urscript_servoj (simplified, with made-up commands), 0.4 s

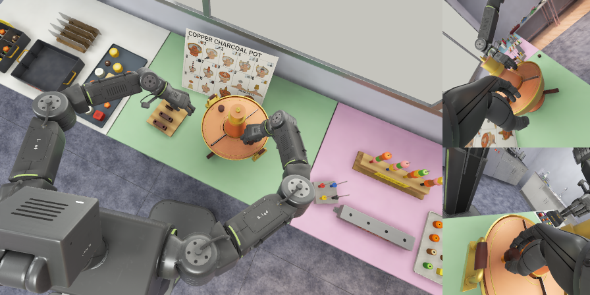R joints 66 50 -91 64 124 -70 -105, 500 -295 190, 0 0 -100, -25 97 0, 22, tips 12 20 105, 20 54 106, 5 55 105, -8 34 55, -18 33 50. L joints 77 22 -97 70 121 -49 -65, 543 -10 263, -1 -9 -100, 8 99 -9, 37, tips 13 -15 104, 20 -64 105, 6 -65 105, -8 -33 55, -18 -33 50. Torso joints 903. Base. Camera 173 -245 1228, 26 6 -96, 22 -98 0
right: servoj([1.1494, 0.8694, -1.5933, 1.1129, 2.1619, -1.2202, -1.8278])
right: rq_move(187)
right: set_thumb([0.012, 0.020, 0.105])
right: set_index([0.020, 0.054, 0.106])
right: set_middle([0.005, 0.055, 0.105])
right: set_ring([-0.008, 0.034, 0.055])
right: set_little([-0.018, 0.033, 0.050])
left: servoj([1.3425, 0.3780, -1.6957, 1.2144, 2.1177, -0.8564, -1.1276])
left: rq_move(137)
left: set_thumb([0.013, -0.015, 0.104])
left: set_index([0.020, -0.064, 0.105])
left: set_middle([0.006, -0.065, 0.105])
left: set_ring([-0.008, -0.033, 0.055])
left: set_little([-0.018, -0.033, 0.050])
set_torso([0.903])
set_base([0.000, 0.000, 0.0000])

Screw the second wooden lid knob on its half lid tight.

right: servoj([1.1566, 1.1057, -1.7009, 1.5197, 1.9774, -0.5728, -0.9550])
right: rq_move(241)
right: set_thumb([0.014, 0.033, 0.101])
right: set_index([0.019, 0.047, 0.104])
right: set_middle([0.005, 0.051, 0.104])
right: set_ring([-0.008, 0.034, 0.051])
right: set_little([-0.017, 0.033, 0.047])
left: servoj([1.3426, 0.3780, -1.6951, 1.2133, 2.1183, -0.8575, -1.1285])
left: rq_move(138)
left: set_thumb([0.013, -0.014, 0.104])
